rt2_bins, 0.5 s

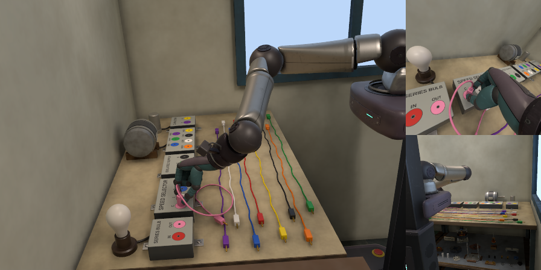R 665 183 62, 36 18 -92, 69 -71 13, 0, tips 19 36 124, 16 58 125, 6 45 62, -10 43 56, -22 42 51. Base. Camera 600 985 580, 0 -92 -40, -100 3 -8

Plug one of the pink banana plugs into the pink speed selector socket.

0 130 127 136 129 128 128 255 129 129 128 128 128 128 128 128 128 128 128 128 128 128 128 128 128 128
